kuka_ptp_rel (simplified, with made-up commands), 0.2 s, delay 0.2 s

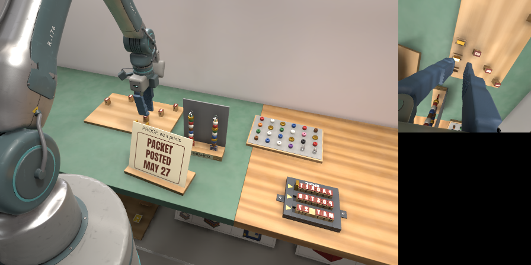R joints 12 43 103 0 33 95, 567 -112 98, 0 0 -100, 96 -29 0, 22. Torso joints 294. Base. Camera -249 -298 686, 76 0 -65, 2 -100 2

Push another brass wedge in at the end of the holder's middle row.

PTP_REL {A1 -0.01, A2 0.56, A3 0.02, A4 0.01, A5 -0.59, A6 -0.01}
